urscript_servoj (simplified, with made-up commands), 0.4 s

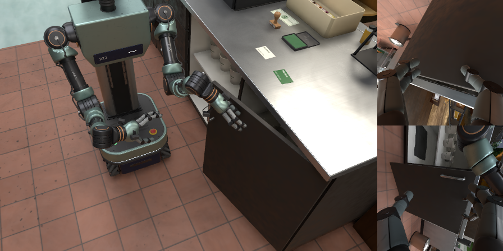R joints 33 -8 85 67 -110 -73, 519 26 745, -19 90 -39, -19 35 92, 109, tips 0 -64 145, 12 63 147, -12 63 147. L joints 48 -8 89 -46 -100 -36, 669 332 821, 44 61 -66, -89 37 -25, 81, tips 0 51 145, 12 -48 147, -12 -48 147. Torso joints 411. Camera 1344 -199 1758, -59 27 -76, 40 92 2
right: servoj([0.5827, -0.1397, 1.4914, 1.1642, -1.9194, -1.2756])
right: rq_move(34)
right: set_thumb([0.000, -0.064, 0.145])
right: set_index([0.012, 0.063, 0.147])
right: set_middle([-0.012, 0.063, 0.147])
left: servoj([0.8310, -0.1367, 1.5542, -0.8062, -1.7478, -0.6276])
left: rq_move(91)
left: set_thumb([0.000, 0.051, 0.145])
left: set_index([0.012, -0.048, 0.147])
left: set_middle([-0.012, -0.048, 0.147])
set_torso([0.411])

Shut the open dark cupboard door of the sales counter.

right: rq_move(33)
right: set_thumb([0.000, -0.064, 0.146])
left: servoj([0.7205, 0.0591, 1.7122, -0.6592, -1.7827, -0.6769])
left: set_thumb([0.000, 0.050, 0.145])
left: set_index([0.012, -0.048, 0.146])
